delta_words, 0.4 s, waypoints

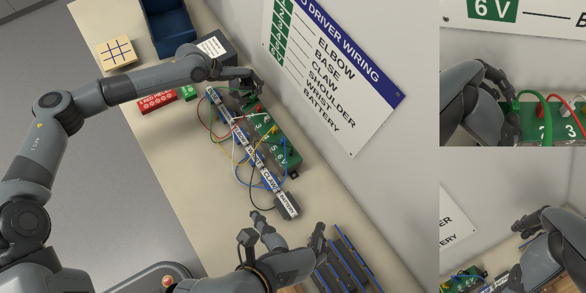R 82 623 109, 1 68 74, 95 23 -22, 96, tips 17 -13 122, 29 106 123, 6 107 125, -18 107 121. L 40 881 521, 40 73 -55, -76 -8 -65, 3, tips 18 -33 107, 25 -59 109, 6 -45 63, -14 -43 56. Camera 949, -6 92 39, 100 6 0

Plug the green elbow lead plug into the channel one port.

R right 1 down 1 away 1 L left 5 up 7 away 7 tipaway 0 open 10t500507501i501492500m500501504r500501503
